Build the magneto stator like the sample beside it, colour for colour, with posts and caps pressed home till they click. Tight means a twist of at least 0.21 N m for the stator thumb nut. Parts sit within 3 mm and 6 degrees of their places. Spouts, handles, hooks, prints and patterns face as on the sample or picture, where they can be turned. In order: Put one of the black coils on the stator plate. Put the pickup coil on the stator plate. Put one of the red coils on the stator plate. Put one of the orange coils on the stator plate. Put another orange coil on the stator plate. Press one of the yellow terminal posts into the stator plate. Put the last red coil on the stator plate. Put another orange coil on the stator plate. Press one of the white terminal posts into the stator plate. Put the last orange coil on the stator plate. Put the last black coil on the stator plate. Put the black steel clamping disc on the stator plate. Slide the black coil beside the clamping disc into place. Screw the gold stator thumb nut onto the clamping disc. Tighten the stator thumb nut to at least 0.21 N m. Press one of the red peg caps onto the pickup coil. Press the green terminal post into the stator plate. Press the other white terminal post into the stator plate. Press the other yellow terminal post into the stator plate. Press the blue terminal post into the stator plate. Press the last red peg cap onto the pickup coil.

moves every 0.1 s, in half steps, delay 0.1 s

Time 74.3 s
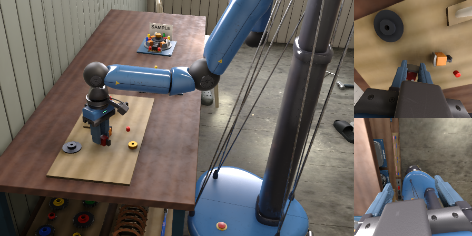C535 R574678685500600500599500513094e585642610 L448690491499600500554500584027e528635502

L533466580500450500500
L544478601500438500500
L547480613502432500500
L550482617502430500500
L550484617502430500500
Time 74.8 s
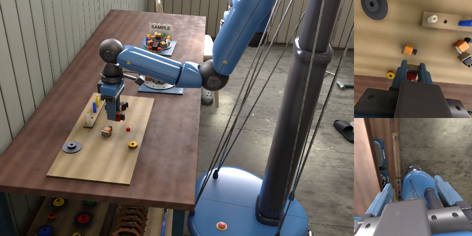C535 R574678685500600500599500513094e585642610 L458681516499600499504501600027e537639510

L548488617502430500500
L548488617502428498500
L548490617502428498500
L550492619502430500500
L548494619502430500500
